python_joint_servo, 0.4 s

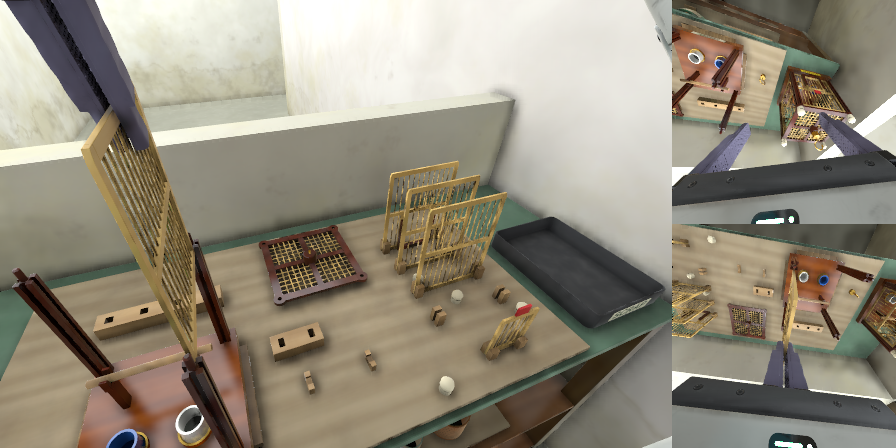R joints 135 5 -92 74 111 -97 74, 464 15 489, 38 -3 -93, 7 100 0, 4. L joints 142 82 -90 129 101 -114 65, 341 382 430, 47 18 -87, -35 94 0, 128. Torso joints 405. Base. Head -25 37. Camera 149 -37 588, 72 -34 -60, -42 -91 0
right.servo_j([2.355, 0.090, -1.612, 1.299, 1.945, -1.701, 1.285])
right.gripper.move(0.004)
left.servo_j([2.486, 1.429, -1.563, 2.258, 1.770, -1.987, 1.143])
left.gripper.move(0.128)
torso.move(0.405)
base.move(0.000, 0.000, 0.000)
head.move(-0.434, 0.647)

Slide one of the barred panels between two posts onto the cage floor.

right.servo_j([2.332, 0.103, -1.622, 1.358, 1.928, -1.671, 1.329])
right.gripper.move(0.005)
